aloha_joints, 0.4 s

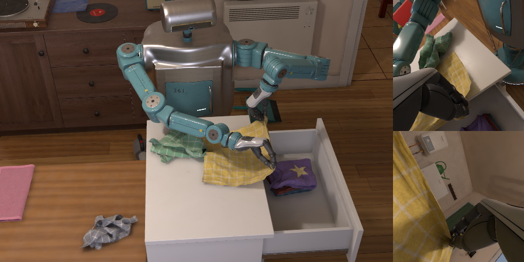R joints 88 -17 -74 43 41 -7 15, 661 268 313, 57 55 -61, 24 61 76, 0, tips 13 39 125, 21 49 125, 4 49 125. L joints 103 63 -65 116 111 -98 -24, 398 269 316, -5 33 -94, -13 93 33, 0, tips 15 -39 125, 21 -49 125, 4 -47 126. Torso joints 241. Base. Camera 1986 -29 1600, -76 2 -65, 5 100 -2
[1.796, 1.104, -1.135, 2.028, 1.942, -1.705, -0.413, 0.00, 0.015, -0.039, 0.125, 0.021, -0.049, 0.125, 0.004, -0.047, 0.126, 1.543, -0.288, -1.289, 0.742, 0.707, -0.119, 0.257, 0.00, 0.013, 0.039, 0.125, 0.021, 0.049, 0.125, 0.004, 0.049, 0.125, 0.241, 0.000, 0.000, 0.000]

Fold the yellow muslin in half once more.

[1.770, 1.135, -1.140, 2.039, 1.924, -1.695, -0.445, 0.00, 0.016, -0.047, 0.123, 0.020, -0.044, 0.124, 0.004, -0.045, 0.124, 1.511, -0.347, -1.257, 0.654, 0.677, -0.067, 0.242, 0.00, 0.015, 0.047, 0.123, 0.020, 0.043, 0.123, 0.005, 0.047, 0.125, 0.241, 0.000, 0.000, 0.000]
